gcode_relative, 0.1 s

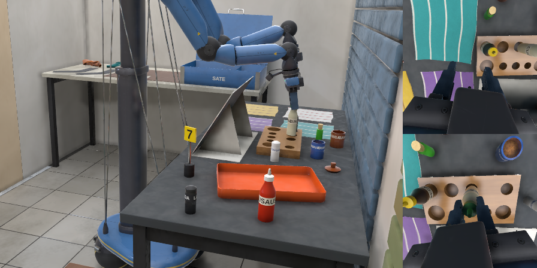R 619 -53 179, 20 3 -98, 15 -99 0, 25. L 601 154 257, 20 -4 -98, -19 -98 0, 48. Base. Camera 654 -1822 568, -22 93 -29, 97 24 4

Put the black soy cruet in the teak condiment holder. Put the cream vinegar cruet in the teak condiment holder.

T1 G91 G1 X-0.1 Y0.2 Z-2.0 A0.0 B0.0 C0.0 S19.5
T2 G91 G1 X-0.3 Y1.7 Z1.7
